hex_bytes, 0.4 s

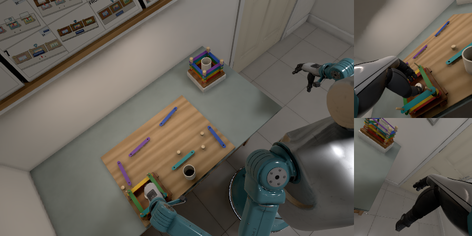R 514 901 610, 0 100 0, -31 0 95, 96, tips 15 -12 123, 21 106 124, 4 106 125. L -195 921 96, -2 100 3, 68 4 -73, 24, tips 14 -27 125, 21 -66 126, 4 -67 125. Base. Camera 1070, -11 89 44, 99 12 0

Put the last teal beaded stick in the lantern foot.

800800800800800800000800800800800800800800800800C606B08A080A80C857BDC80C803800800800800800800800800800800
